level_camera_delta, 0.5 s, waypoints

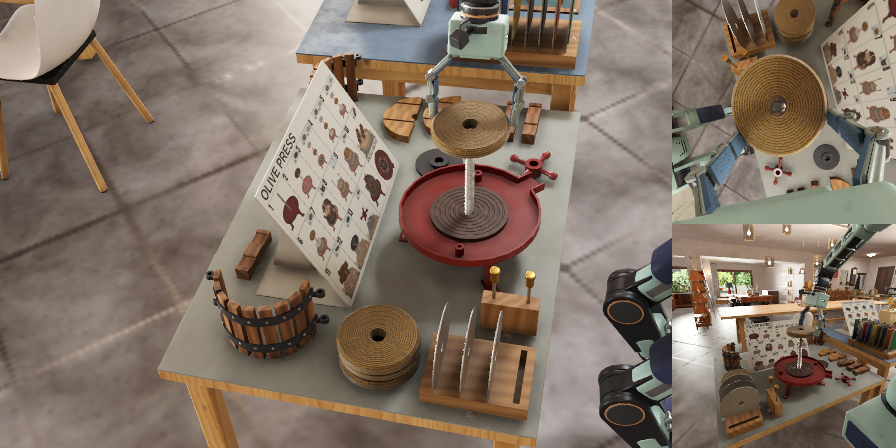R 155 981 1269, -7 96 -27, -96 0 27, 129. Base. Camera 1274, -6 69 72, 100 9 0

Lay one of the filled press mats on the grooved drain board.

R500586500500500500492 B499500500
